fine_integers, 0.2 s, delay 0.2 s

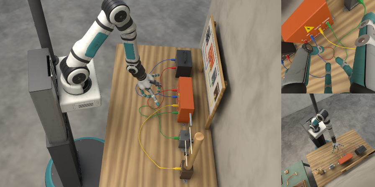R 490 43 187, 47 -14 -87, -84 24 -49, 46, tips 0 -31 147, 112 -36 130, 18 25 147, -18 25 147, -112 -36 129. Base. Camera 85 -1006 1600, 18 59 -79, 97 -24 5
48954,4277,18686,-16741,22156,-5859,4632,0,-3115,14664,11189,-3641,13007,1821,2526,14666,-1824,2530,14680,-11227,-3625,12949,0,0,0

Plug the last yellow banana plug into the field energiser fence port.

48609,4437,19032,-16821,22296,-5571,7846,0,-4846,14672,11423,-3691,12759,2883,3919,14667,-2887,3924,14682,-11210,-3607,12939,18,-6,-3
